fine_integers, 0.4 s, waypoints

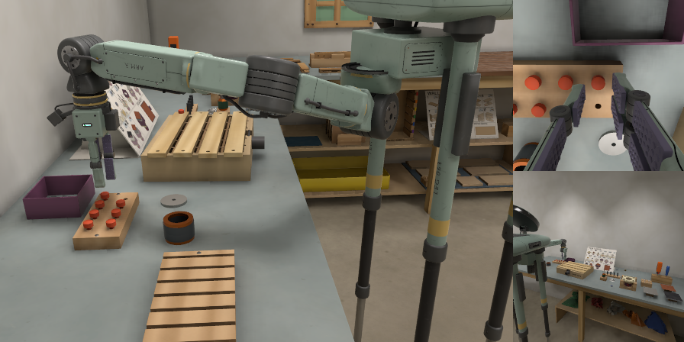R 824 -37 83, 0 0 -100, -26 -96 0, 29. Base. Camera 794 921 455, -28 -88 -38, -95 31 -1
82376,-3670,8260,31121,-4173,12,2869,0,0,0

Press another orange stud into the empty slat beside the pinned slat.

82359,-3677,5249,31122,-4177,12,2872,3,-19,-2
